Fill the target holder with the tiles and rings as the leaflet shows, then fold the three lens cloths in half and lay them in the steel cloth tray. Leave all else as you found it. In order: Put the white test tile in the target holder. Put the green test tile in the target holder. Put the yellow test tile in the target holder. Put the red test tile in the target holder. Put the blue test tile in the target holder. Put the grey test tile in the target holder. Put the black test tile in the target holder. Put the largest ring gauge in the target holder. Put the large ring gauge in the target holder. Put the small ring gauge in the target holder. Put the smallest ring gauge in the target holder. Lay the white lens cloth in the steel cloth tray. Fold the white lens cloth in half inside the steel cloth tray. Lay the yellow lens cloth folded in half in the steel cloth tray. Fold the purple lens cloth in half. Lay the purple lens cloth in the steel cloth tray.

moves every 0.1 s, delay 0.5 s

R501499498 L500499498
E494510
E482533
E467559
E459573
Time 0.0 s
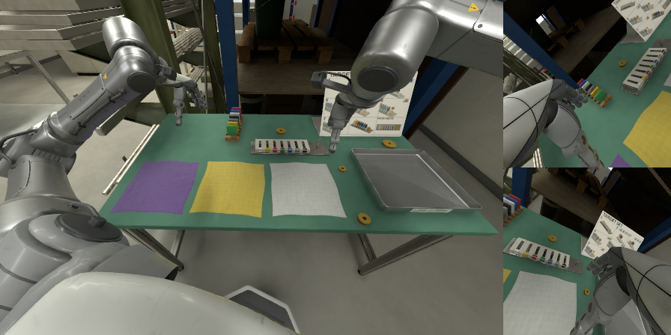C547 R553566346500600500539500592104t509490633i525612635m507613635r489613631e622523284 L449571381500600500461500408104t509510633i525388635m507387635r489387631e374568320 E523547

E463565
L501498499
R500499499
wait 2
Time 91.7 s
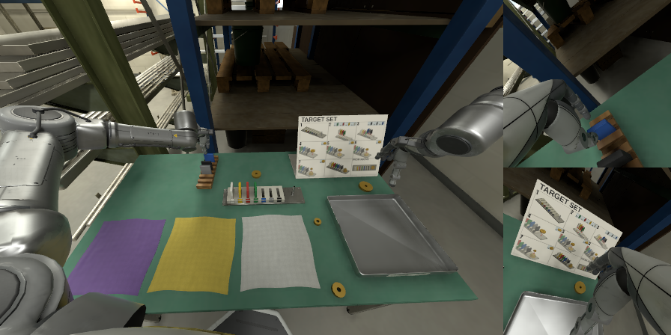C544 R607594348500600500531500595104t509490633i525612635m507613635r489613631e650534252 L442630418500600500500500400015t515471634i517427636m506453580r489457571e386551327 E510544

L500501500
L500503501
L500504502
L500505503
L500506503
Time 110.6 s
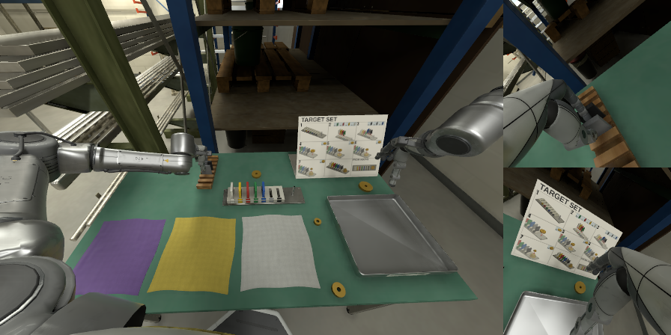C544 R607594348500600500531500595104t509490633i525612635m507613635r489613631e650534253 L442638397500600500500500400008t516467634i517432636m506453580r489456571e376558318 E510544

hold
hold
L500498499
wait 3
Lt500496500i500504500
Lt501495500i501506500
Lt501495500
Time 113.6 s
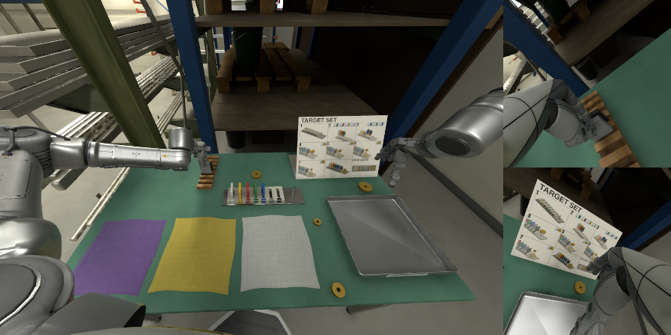C544 R607595348500600500531500595104t509490633i525612635m507613635r489613631e650535253 L443630397500600500500500400000t517460634i517440635m507452568r489455561e375552317 E510544

L525497489499514500500t501484494
L525499489499514500500t501484494
L525499489500515499500t501484494
L525500488500515499500t501484494
L525500488500514500500t501484494
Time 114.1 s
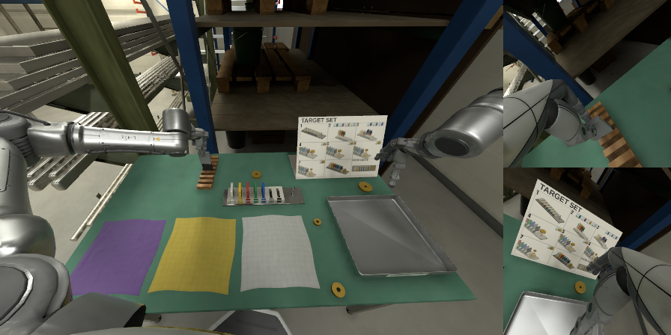C544 R607595348500600500531500595104t509490633i525612635m507613635r489613631e650535253 L448615395499600500489500401000t517460634i517440635m507451568r488453560e375545317 E510544

L525499489500514500500t501484494
L526499489500515500500t501484494
L526500489500515499500t501484494e510498509
L525500489500514499500t501484494
L525499489500514500500t501484495
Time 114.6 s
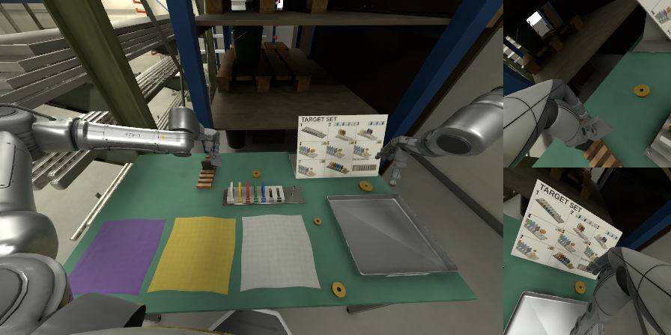C544 R607594348500600500530500595104t509490633i525612635m507613635r489613631e650534253 L460614390500600500465500406000t517460634i517440635m507451568r488453560e377544319 E510544

L524500488499515500500t501484495
L525499489500515500500t501484494
L525499489500514499500t501484494
L525500488500514499500t501484494
L525499489500515500500t501484494
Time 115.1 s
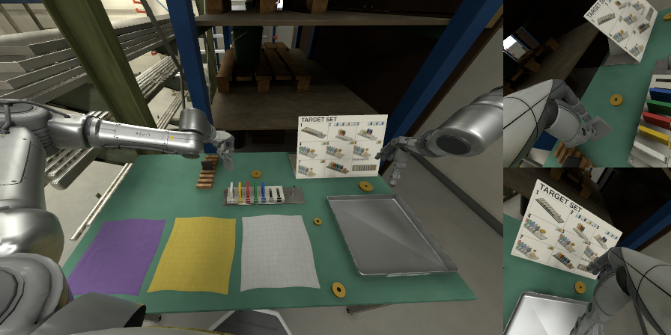C544 R607594348500600500531500595104t509490633i525612635m507613635r489613631e650534253 L474614384499600500441500419000t517460634i517440635m507451568r488453560e382544324 E510544

L525499489500515500500t501484494
L524500489499514500500t501484494e521494512
L525500488499514499500t501484494e520492511
L525499489500514499500t500484494
L524499489500514500500t500484494
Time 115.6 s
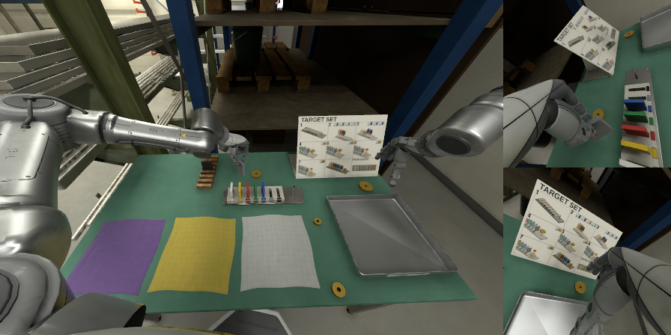C544 R607594348500600500531500595104t509490633i525612635m507613635r489613631e650534253 L490615378499600500420500440000t517460634i517440635m507451568r488453560e391543330 E510544

L525499489500515500500t500484494
L525500488500515500500t500484494
L525499488500514500500t500484494
L523503489500513500500t500484494
L521512490500512499500t500484495
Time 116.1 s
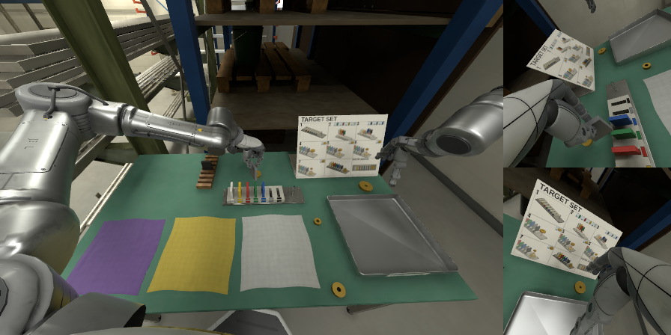C544 R607594348500600500531500595104t509490633i525612635m507613635r489613631e650534253 L503615373499600500407499464000t517460634i517440635m507451568r488453560e401539336 E510544

L515520493500510499500t500484495
L507525496t500484494e513516505
L501526498500501500500t500484494e508515503
L498521499t500484494e504515502
L498516498t500484494e504512502
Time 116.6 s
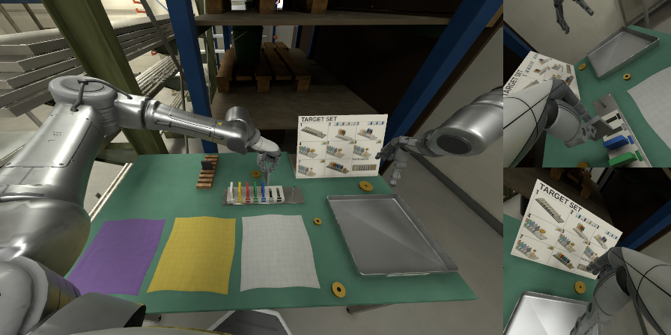C544 R607594348500600500531500595104t509490633i525612635m507613635r489613631e650534253 L516616368499600500401499488000t517460634i517440635m507451568r488453560e411539340 E510544

L499510498t500484494
L499505499t500484494
Lt500484494
Lt500484494
Lt500484494
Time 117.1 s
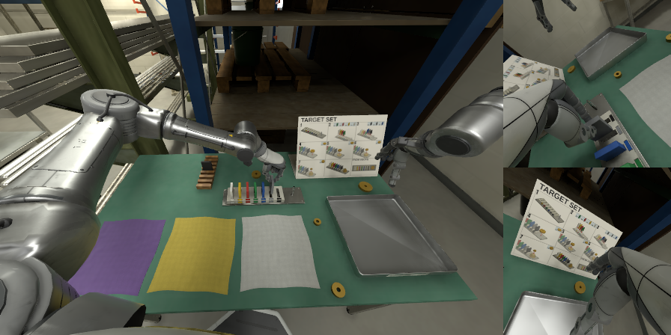C544 R607594348500600500531500595104t509490633i525612635m507613635r489613631e650534253 L520630366499600500400499497000t517460634i517440635m507451568r488453560e417548342 E510544

Lt500484494
Lt500484494
Lt500484494
Lt500484494
L498499499t500484494
Lt500484494
Lt500484494
Lt500484494
Lt500484494
L499500499t500484494
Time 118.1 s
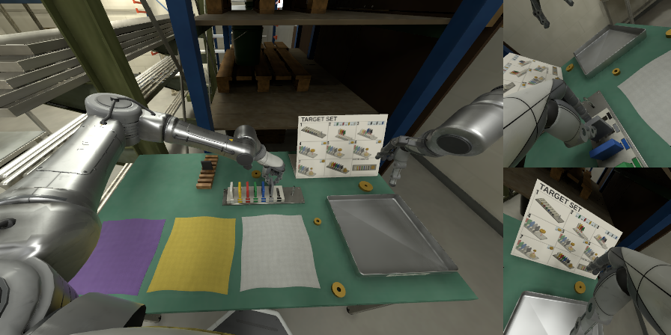C544 R607594348500600500531500595104t509490633i525612635m507613635r489613631e650534253 L520632366499600500400499496000t517460634i517440635m507451568r488453560e417549342 E510544

L499501499500499499500t499484494
L499502499t499484494
L498502499t499484494
L499501499t499484494
L499501499500500500500t499484494
L499502499t499484494
L499502499t499484494
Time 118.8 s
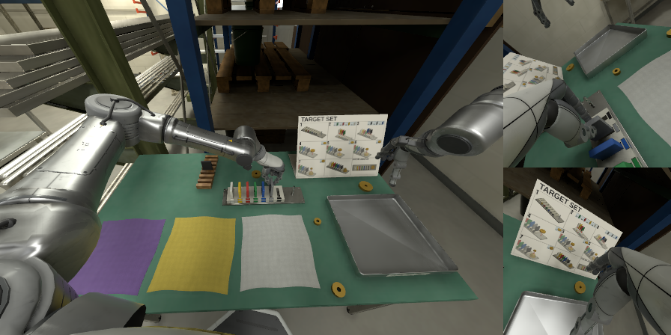C544 R607594348500600500531500595104t509490633i525612635m507613635r489613631e650534253 L520632366500600500400500495000t517460634i517440635m507451568r488453560e416549342 E510544

L499503499t499484494
L499503499t499484494
L499504499t499484494
L499504498t499484494
L499505498t499484494
